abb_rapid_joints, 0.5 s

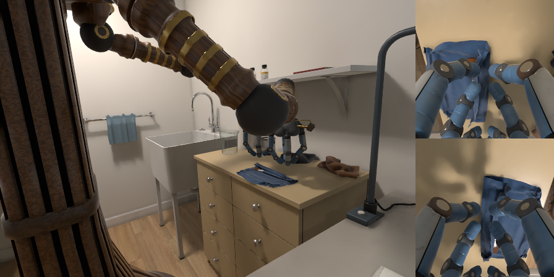R joints 49 43 -80 96 41 -98 -97, 677 -220 232, 6 0 -100, -70 71 -4, 26, tips 0 -22 179, 22 0 179, 0 23 179, -23 0 179. L joints 12 78 -111 82 77 -67 -60, 678 -61 233, 5 0 -100, 71 70 3, 25, tips 0 22 179, 23 0 179, 0 -23 179, -23 0 179. Torso joints 463. Base. Camera 0 -781 494, 48 86 -18, 86 -50 -7
T_ROB_R: MoveAbsJ [49.2,43.2,-80.2,96.3,41.4,-98.5,-97.2], vmax, fine, tool0;
T_ROB_R: g_MoveTo 26.1;
T_ROB_R: Set_thumb [0.0,-22.5,178.7];
T_ROB_R: Set_index [22.4,-0.3,178.6];
T_ROB_R: Set_middle [-0.1,23.2,178.6];
T_ROB_R: Set_ring [-23.0,0.3,179.2];
T_ROB_L: MoveAbsJ [12.4,77.7,-110.5,82.0,76.7,-67.2,-60.2], vmax, fine, tool0;
T_ROB_L: g_MoveTo 25.3;
T_ROB_L: Set_thumb [0.0,22.4,178.8];
T_ROB_L: Set_index [22.6,0.2,179.1];
T_ROB_L: Set_middle [-0.3,-22.5,179.1];
T_ROB_L: Set_ring [-23.0,-0.1,179.0];
Set_torso [462.8];
Set_base [0.0,0.0,0.0];

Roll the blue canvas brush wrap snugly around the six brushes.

T_ROB_R: MoveAbsJ [57.0,38.9,-86.4,103.4,35.7,-97.1,-96.7], vmax, fine, tool0;
T_ROB_R: Set_thumb [0.0,-22.5,179.1];
T_ROB_R: Set_index [22.6,-0.3,178.5];
T_ROB_R: Set_middle [0.0,23.1,178.6];
T_ROB_R: Set_ring [-23.4,0.3,178.7];
T_ROB_L: MoveAbsJ [13.4,77.6,-114.1,89.6,68.9,-65.4,-50.5], vmax, fine, tool0;
T_ROB_L: g_MoveTo 25.5;
T_ROB_L: Set_index [22.3,0.3,179.0];
T_ROB_L: Set_middle [-0.4,-22.6,179.1];
T_ROB_L: Set_ring [-22.6,0.0,178.7];
Set_base [0.2,-0.1,0.0];
